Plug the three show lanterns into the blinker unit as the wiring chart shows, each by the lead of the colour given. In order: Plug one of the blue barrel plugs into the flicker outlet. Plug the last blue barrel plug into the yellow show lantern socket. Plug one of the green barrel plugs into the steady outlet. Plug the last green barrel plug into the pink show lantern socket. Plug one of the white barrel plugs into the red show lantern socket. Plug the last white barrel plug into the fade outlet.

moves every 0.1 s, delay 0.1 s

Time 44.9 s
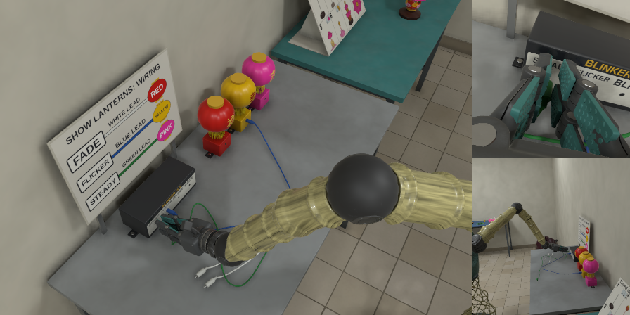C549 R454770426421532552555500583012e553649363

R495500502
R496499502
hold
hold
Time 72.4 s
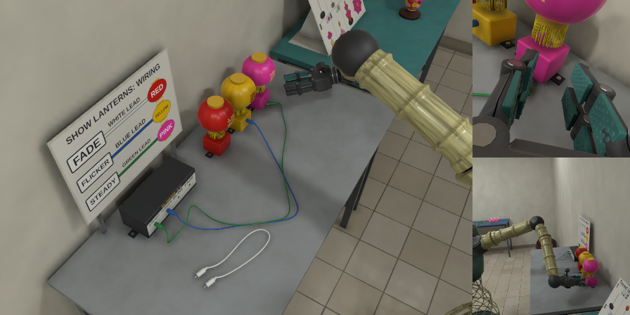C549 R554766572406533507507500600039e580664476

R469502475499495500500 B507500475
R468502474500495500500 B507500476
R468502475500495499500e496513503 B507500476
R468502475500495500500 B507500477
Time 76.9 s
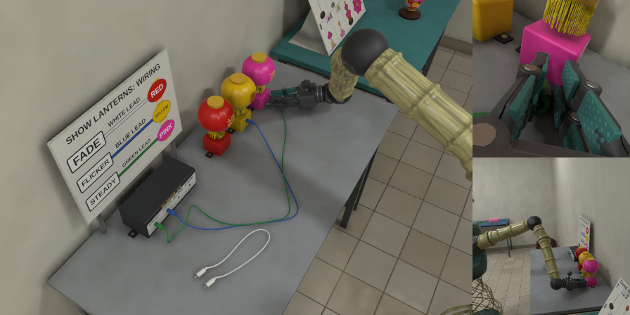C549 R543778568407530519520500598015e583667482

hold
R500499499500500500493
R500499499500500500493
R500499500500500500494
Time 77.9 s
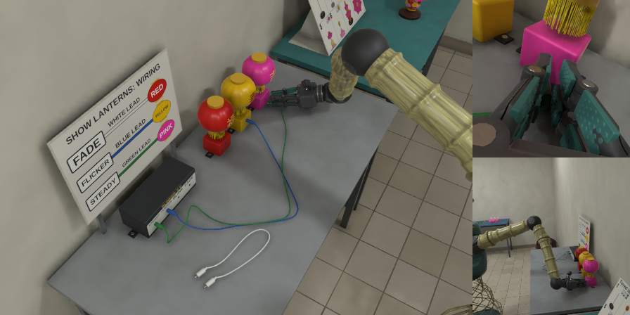C549 R543778567407531518519500598012e583667482

R505494496500501501500
R508490490500504501500
R511488484500508500500
R511488478501513500500
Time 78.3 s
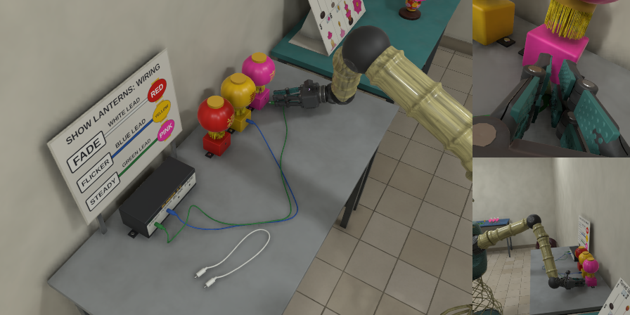C549 R546775564408530524526500597012e582661479

R511489473501516500500
R511490471500518500500e495475476
R511490471500519501500e495478476
R509493475500518500500
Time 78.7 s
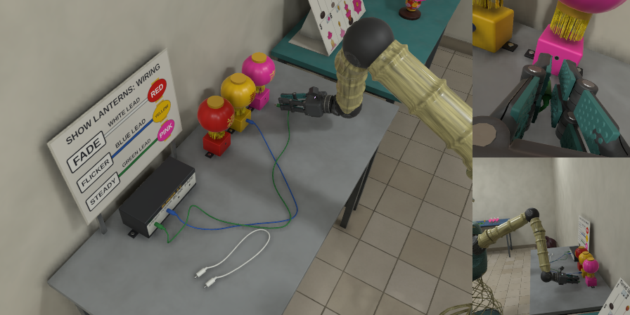C549 R551771553417529547549500587012e579650467

R505496480500515500500e484495472
R499500491500510500500e481504474
R494504501500506500500e483509480
R492503504e490507490
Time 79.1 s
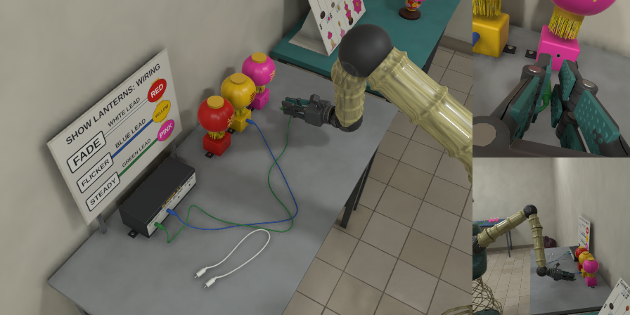C549 R551770548426529560563500578012e572650457

R494499502
R498498500
hold
hold
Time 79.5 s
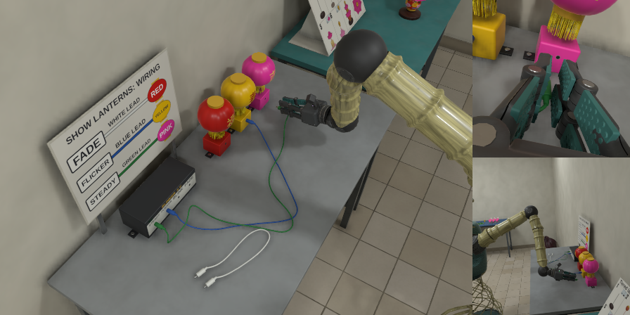C549 R550770549426529560563500578012e571650456

hold
hold
hold
R501499500
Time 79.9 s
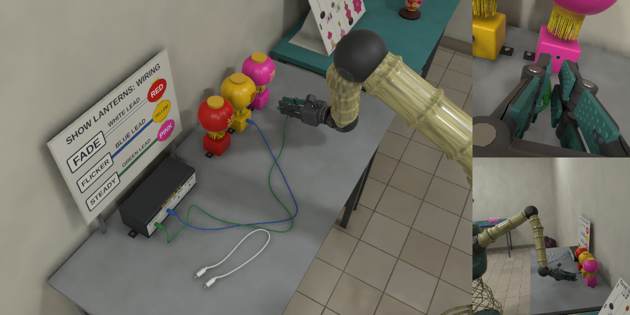C549 R550770549426529560563500578012e571650456

R501498501
R502498501
hold
hold
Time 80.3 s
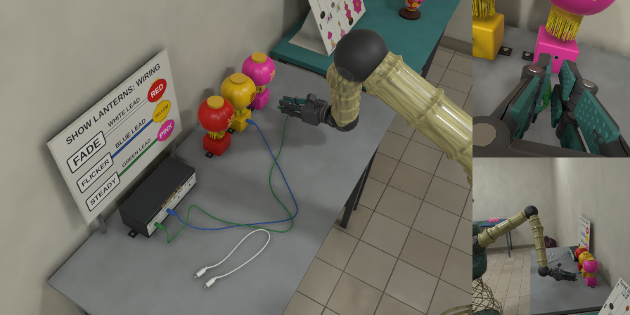C549 R550770549426529560563500578012e571650456

hold
R491501514500499500500
R483502526e502509512
R483503525500499500500e503508512
R488501515
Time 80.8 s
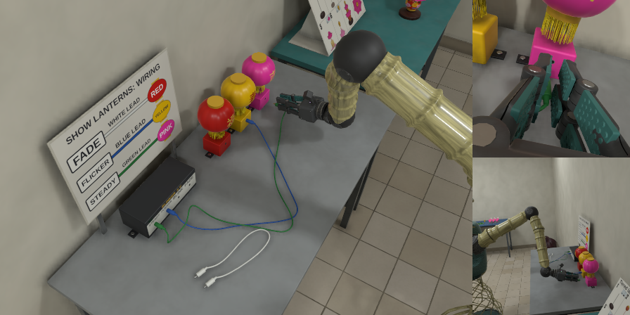C549 R546771557425529559562500578012e572653460

R492498507
R493497503
R494498502
R495500503
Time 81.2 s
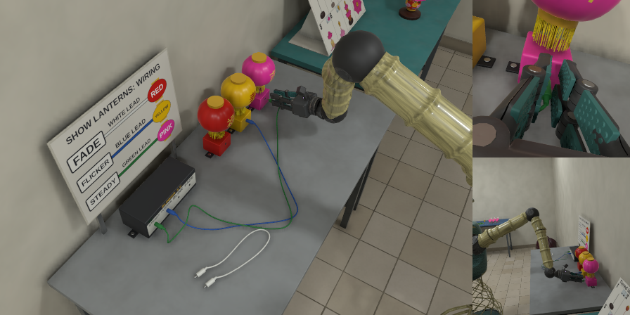C549 R542771560425529559562500578012e571654460

R495500504
R496499502
R497498501
hold
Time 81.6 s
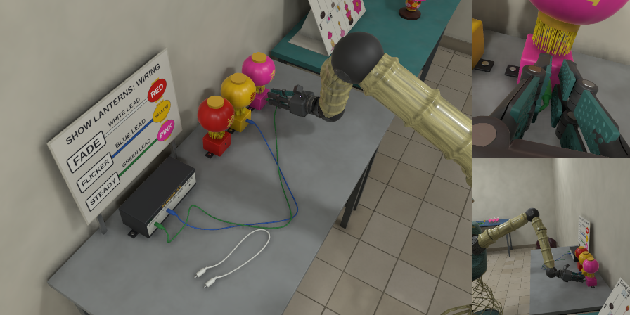C549 R540771561425530559562500578012e571655460

hold
hold
R497499502
R496499503
R494498504
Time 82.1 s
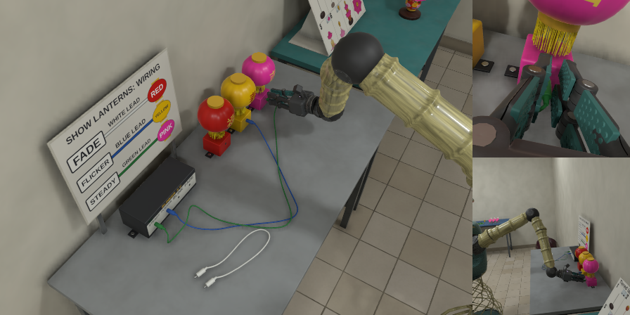C549 R540771562425530559562500579012e571655460

R492498505
R490499506e501501503
R490499506e501501503
R493499505e500502502
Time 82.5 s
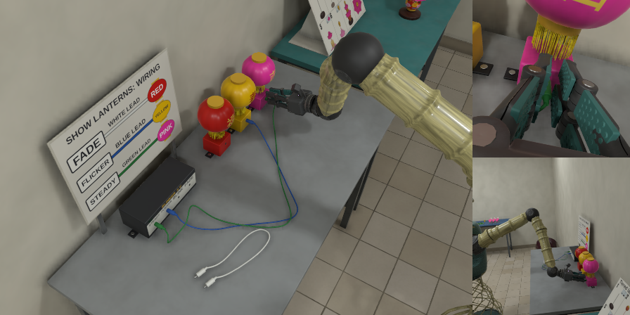C549 R539771562425531559562500579012e572655461

Re498505501
R493499505
hold
hold
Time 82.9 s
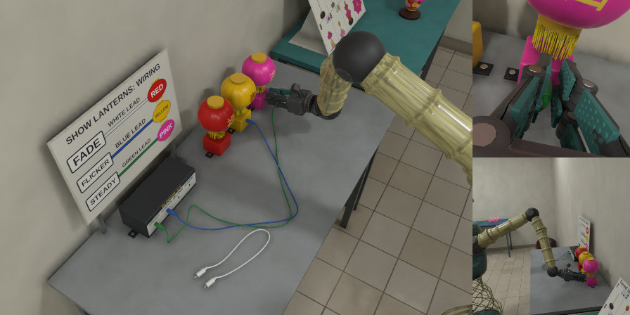C549 R539771562425531559562500579012e572655461

R497499502
R501499499
R502499498
hold
hold
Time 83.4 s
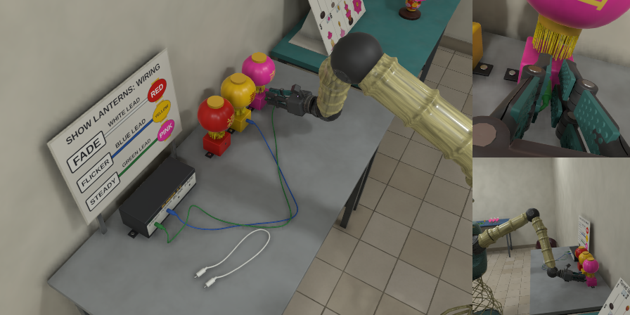C549 R539771562425529560562500578012e571655460

R500499499500500500518
R499500499
hold
R500499500
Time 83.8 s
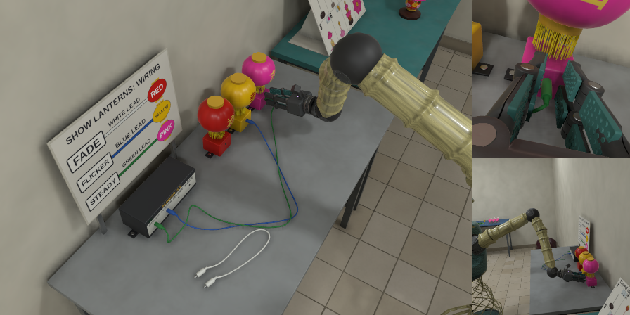C549 R538771562425529560562500578030e571656460

hold
hold
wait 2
R503497498
R507494495
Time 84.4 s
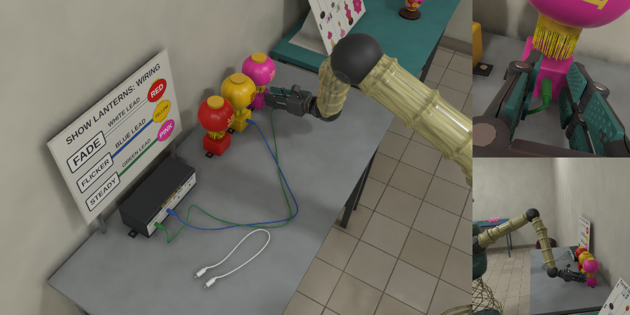C549 R539771562425529560562500578030e571655460

R512488491
R515483486499499499500e507480493
R511481478497497496500e508473487
R504480471496494494500e507470480
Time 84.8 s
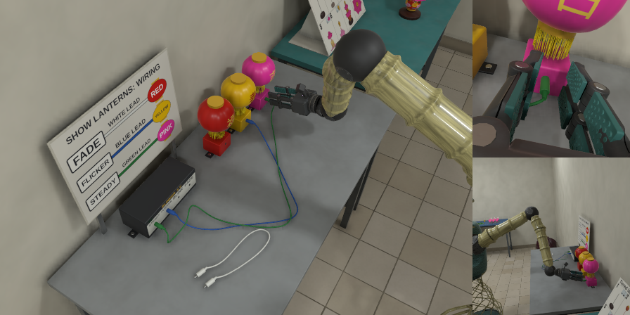C549 R544766558425531558561500579030e573647456

R492483463494491491500e505469473
R484488457493489488500e505469469
R479490454493488487500e505470468
R478491452493488487500e507471468
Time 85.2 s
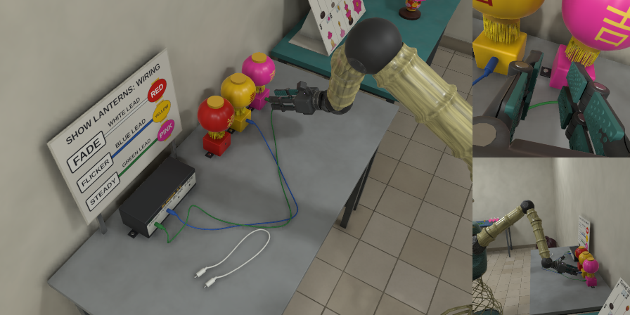C549 R538760539423548543549500587030e575635444

R477490451494487486500e508472469
R477491449494487486500e509474470
R477492448495487487500e509477471
R476493448496487488503e508480472
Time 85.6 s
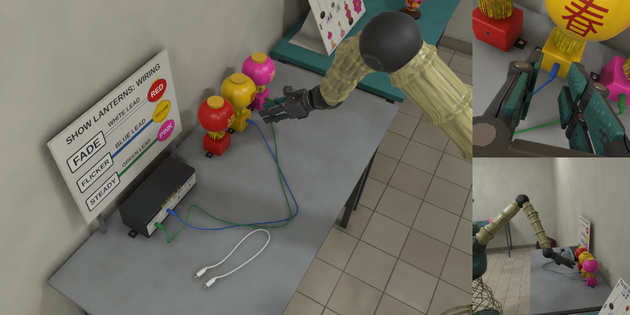C549 R528756518428565524532500595030e578624430

R477494448498486490500e506484473
R478495447498486493500e504488473
R479496446499486495500e502491474
R479497446499487497500e502492474
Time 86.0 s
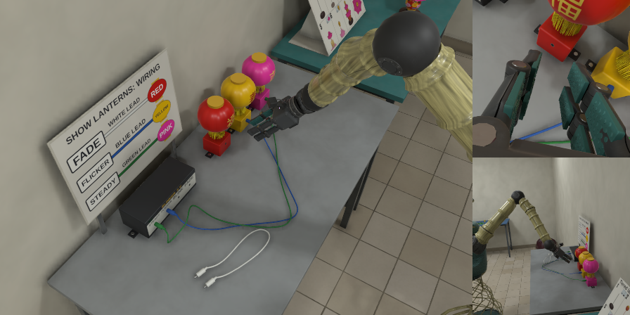C549 R520754499432573511515500599033e579618418

R479498446499487498500e500495475
R480499446500486499500e500497476
R480500447500486500500
R481501447499487500500
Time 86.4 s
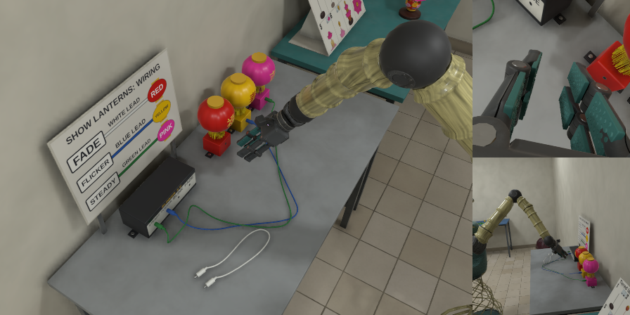C549 R510753476433574498496499600033e579617407

R481502446499487501500
R481503446499486502500
R481504447499486503500e497503486
R481504447498487506503
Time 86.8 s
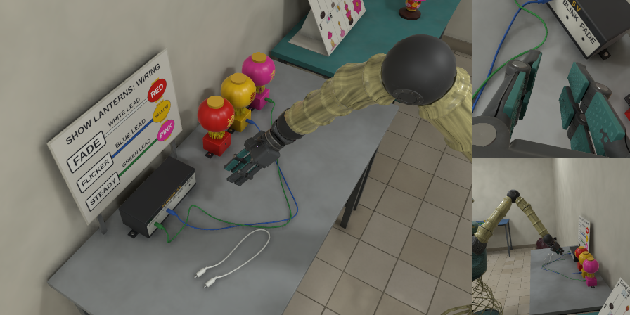C549 R500755451434573482474500596033e577618398

R483505447496487509500
R483506447495486511500
R483507448494486512500
R484508449493487512500
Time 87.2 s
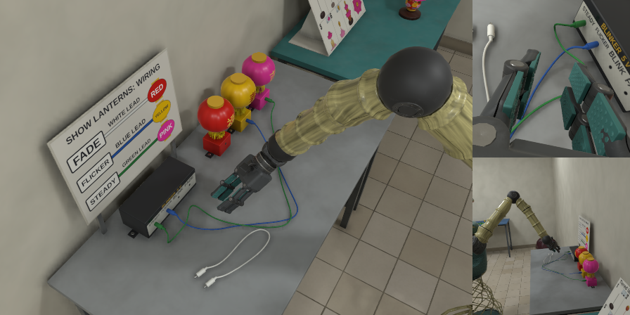C549 R493757431430563467458500591036e573622395

R485509451492487513500e485517511
R485509453491487513500e483520515
R485509457491488512500e483523515
R486509461491489511500
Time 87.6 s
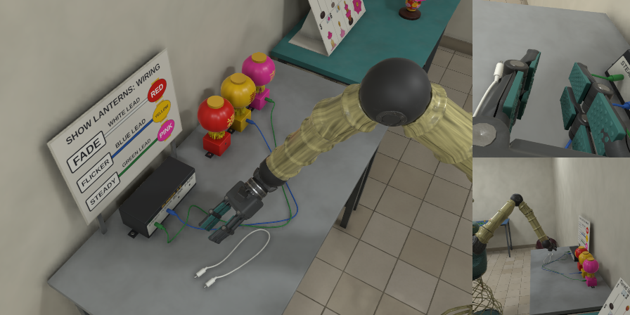C549 R486761410428546448441500581036e567630399

R490506471493492509500
R494503482495495506500
R497501492
hold
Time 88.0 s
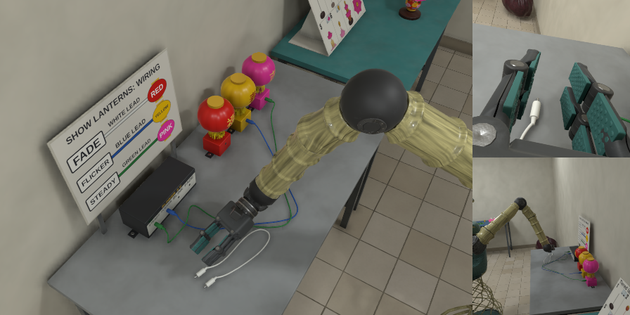C549 R482764399430533437433500574036e563636402

hold
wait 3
R500500500
R500501500
hold
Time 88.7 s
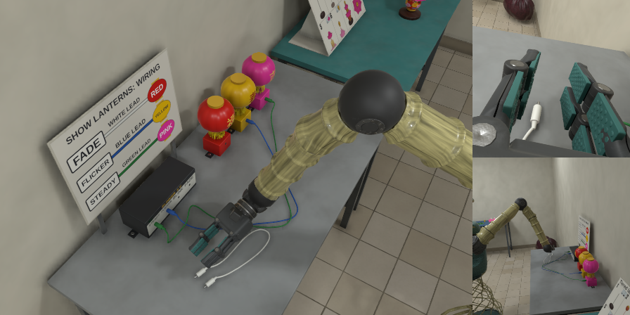C549 R482764399430533437433500574036e563637402

R500500500
hold
R500501500500500500497
R500509500
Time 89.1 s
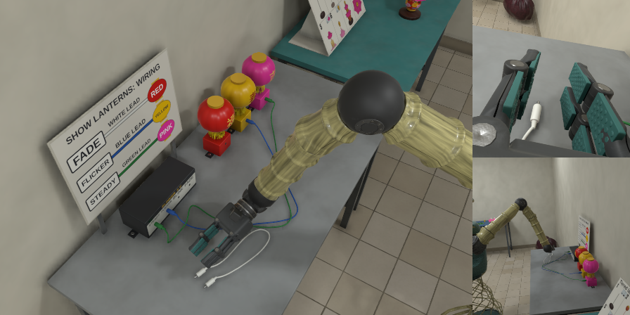C549 R482764399430533437433500574033e563637402

R500518499
R500526499500500500497
R500528499e487522506
R500524500
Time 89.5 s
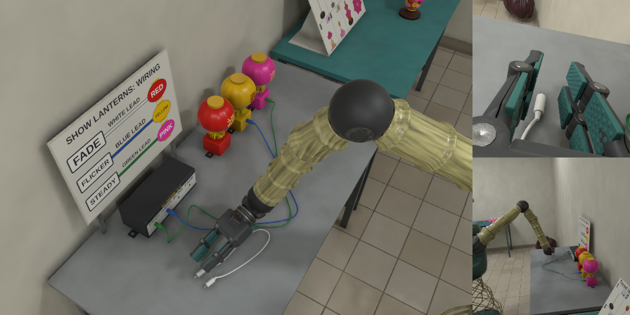C549 R482774399430533437433500574030e558645404

R500517500
R500510499
R501506499
hold
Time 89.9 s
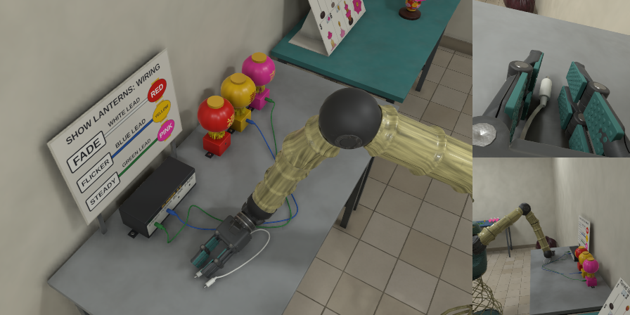C549 R482779399430532437433500574030e556649404

hold
R500501500500500499490
R500499500500499499490
R500499499501499500490
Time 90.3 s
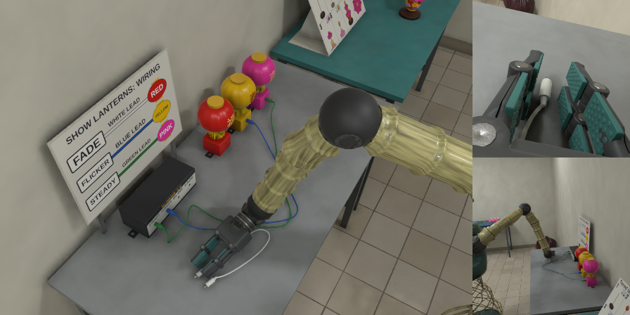C549 R481779399430532436433500574019e556649405

R501499499
hold
R500499500
R500499500500500500491
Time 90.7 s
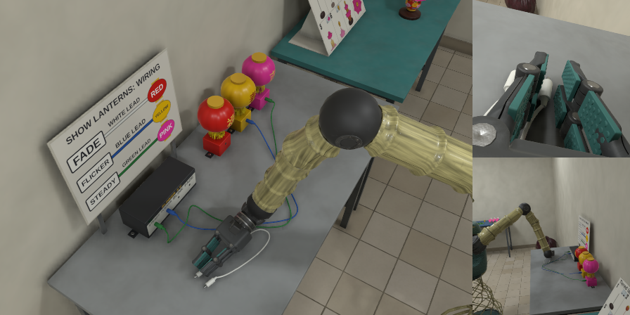C549 R482778399430532436432500574020e556649404

hold
hold
hold
R500500500500500500494
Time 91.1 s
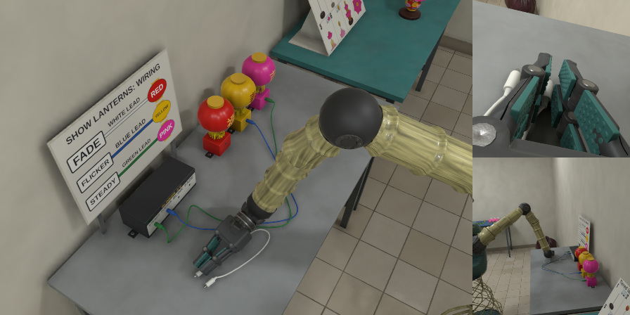C549 R482778399430532436432499574012e556649404

R500500500500500500494
R500500500500500500494
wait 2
R500496500
R500490500
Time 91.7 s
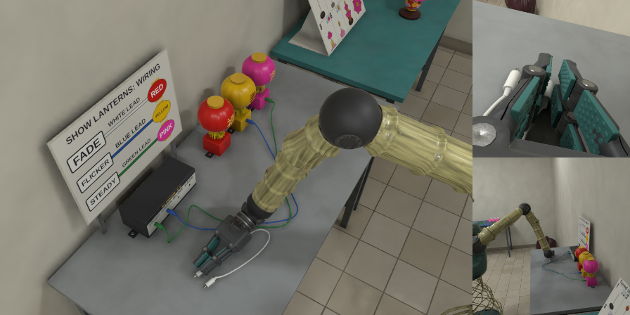C549 R481778399430532436432500574012e556648404

R501480501500501499500
R502473503501502499500
R504472510503505497500
R507476519504508495500e519469494
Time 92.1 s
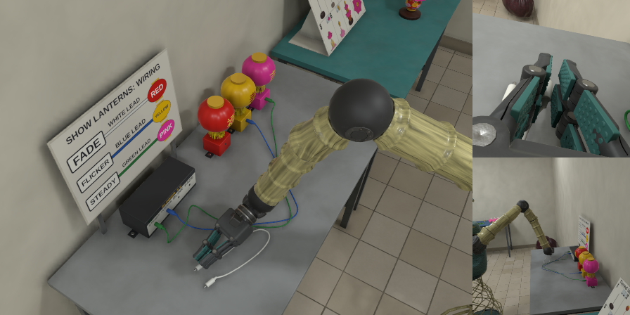C549 R483767402428537441437500577012e561639401

R509481527506511493500e520471493
R511487534507514491500
R512490537506515490500
R512490538505516490500
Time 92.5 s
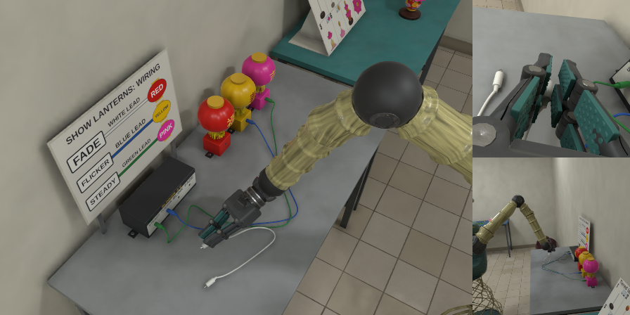C549 R488761416423550459453500588012e569628398

R513491540505517491500e515481491
R514493543504518492500e513484494
R515495545502518495500e509489498
R516496547501519497500e507493500
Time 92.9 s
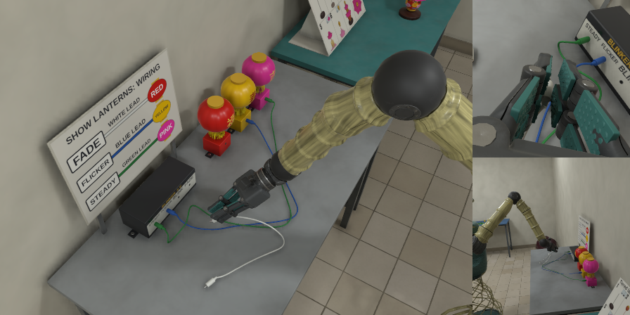C549 R494758433422558479474500597012e574621396

R517498548501520498500e503497501
R518501549501520499500e499500502
R518503549501519501500e495506502
R518507548501519502500e491511502
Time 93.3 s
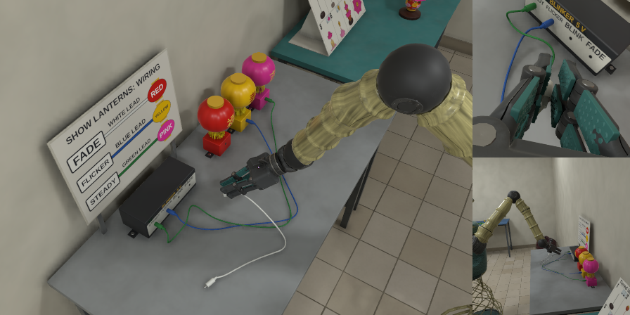C549 R503759456419559505506500600012e575620398

R518509547501519505500e487516501
R518509544501518507500e483521501
R518511542502518509500e480526501
R517511541504517510500e478529502
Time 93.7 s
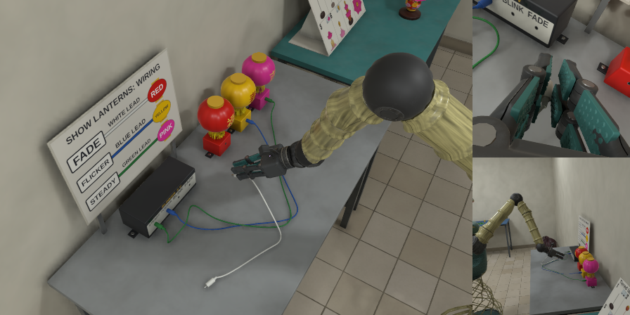C549 R511763474418550527531501595012e569628400

R517513538505516511500e476533504
R516514536505516511500e477535505
R512514533505514510500e479535507
R505513529505511508500e482532507
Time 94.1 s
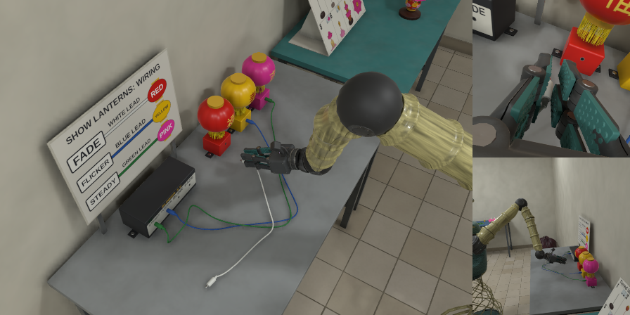C549 R516767488419537545548500587012e560641403

R497511522503507505500e487524507
R491508515502504503500e492516506
R491503509
R493501504
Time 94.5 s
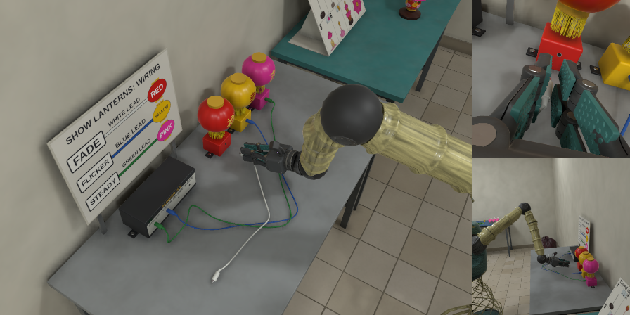C549 R514771495420532552554500584012e556648406

hold
hold
hold
R491499511
R483499521500499500500
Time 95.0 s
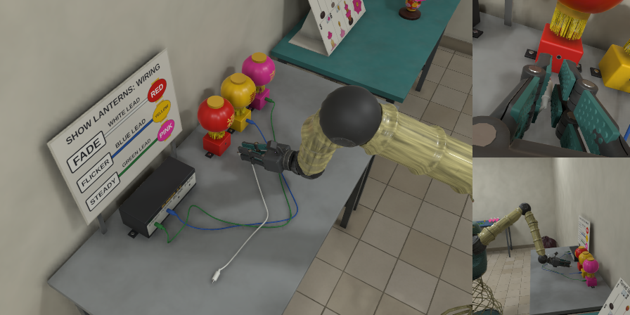C549 R512771497420531552555500584012e556649406

R483500520
R487500513e500501511
R491499506
R493499504
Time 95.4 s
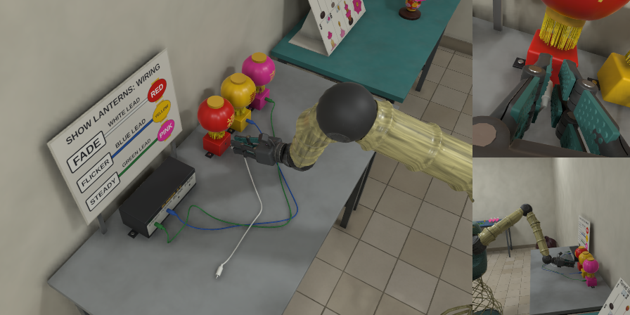C549 R506771504420531551554500584012e556650411

R494500503
R495500503
R496499503
R496499502
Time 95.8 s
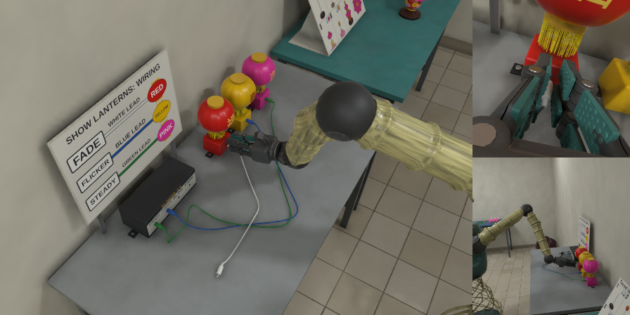C549 R504771505420532551554500584012e556651412

R497499502
hold
hold
R497499502
R496499502
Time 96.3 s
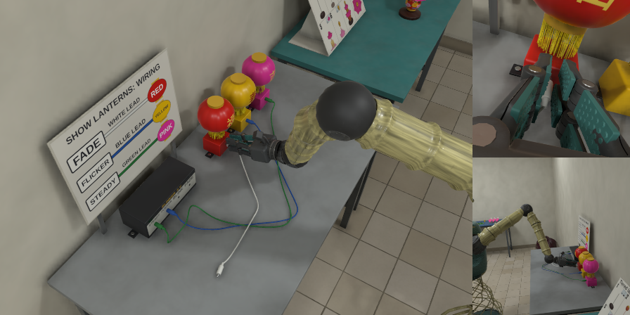C549 R503771505420532551554500584012e556651412

R494499504
R492499505
R491499506
R490499506
